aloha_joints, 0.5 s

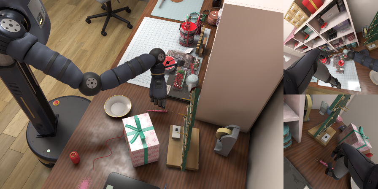R joints 53 19 -53 60 16 -107 122, 630 -289 69, 8 -1 -100, -11 -99 0, 10, tips 18 29 107, 17 65 108, 6 43 74, -10 40 66, -22 39 59. L joints 121 3 -83 82 83 -96 78, 504 -93 502, 0 0 -100, -100 0 0, 96, tips 15 12 123, 21 -106 124, 4 -106 125, -13 -107 122, -28 -104 102. Torso joints 712. Camera 493 -966 1010, 4 62 -79, 100 -8 -2
[2.107, 0.045, -1.440, 1.430, 1.444, -1.679, 1.370, 1.00, 0.015, 0.012, 0.123, 0.021, -0.106, 0.124, 0.004, -0.106, 0.125, -0.013, -0.107, 0.122, -0.028, -0.104, 0.102, 0.933, 0.340, -0.925, 1.053, 0.277, -1.874, 2.124, 0.11, 0.018, 0.029, 0.107, 0.017, 0.065, 0.108, 0.006, 0.043, 0.074, -0.010, 0.040, 0.066, -0.022, 0.039, 0.059, 0.712]

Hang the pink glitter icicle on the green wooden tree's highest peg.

[2.107, 0.046, -1.440, 1.429, 1.444, -1.679, 1.369, 1.00, 0.015, 0.012, 0.123, 0.021, -0.106, 0.124, 0.004, -0.106, 0.125, -0.013, -0.107, 0.122, -0.028, -0.104, 0.102, 0.926, 0.326, -0.922, 1.021, 0.273, -1.856, 2.147, 0.11, 0.017, 0.029, 0.106, 0.017, 0.065, 0.108, 0.006, 0.043, 0.074, -0.010, 0.040, 0.066, -0.022, 0.039, 0.060, 0.712]
